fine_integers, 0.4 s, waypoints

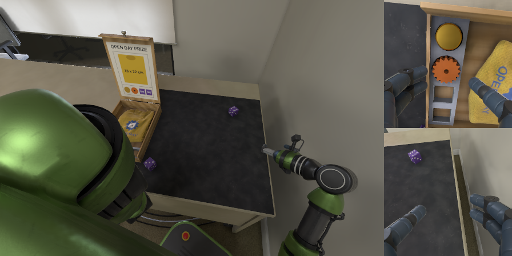R 563 -31 159, 69 33 -65, 43 -90 0, 62, tips 0 -40 145, 12 39 147, -12 39 147. L 209 606 72, 0 0 -100, 90 43 0, 58, tips 0 38 145, 12 -37 147, -12 -37 147. Base. Head 35 52. Camera 94 45 717, 50 36 -78, 58 -81 0
56299,-3120,15887,-26241,-5967,-12187,6189,0,-4021,14538,1152,3893,14683,-1151,3862,14653,20911,60555,7224,-16813,-26534,-35,5805,0,3832,14533,1151,-3684,14651,-1151,-3683,14660,0,0,0,6187,9005

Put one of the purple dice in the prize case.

56296,-3118,15887,-26238,-5965,-12185,6209,0,-4015,14568,1152,3930,14685,-1152,3899,14656,22052,59557,9422,-16815,-26540,-20,6436,0,4076,14533,1151,-4014,14622,-1152,-4016,14658,0,-1,-4,6159,9011
